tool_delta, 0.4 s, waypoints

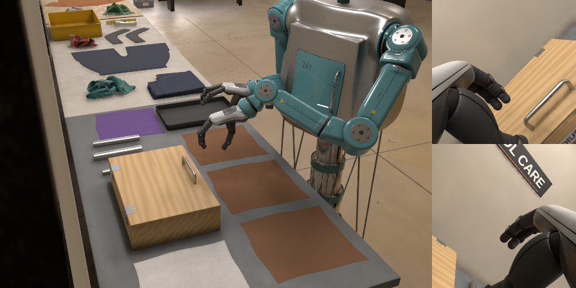R -11 654 1424, -70 70 -14, -69 -71 -14, 70, tips 15 4 124, 21 89 125, 4 90 125. L -6 674 1216, -26 97 -5, 95 26 19, 50, tips 15 -14 124, 21 -79 125, 4 -79 125. Base. Camera 1736, 0 48 87, 100 0 0

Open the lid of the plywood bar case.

R499500500500500500500t500500500i500500500m500500500 L500500500500500500501t500501500i500499500m500500500 B510405579
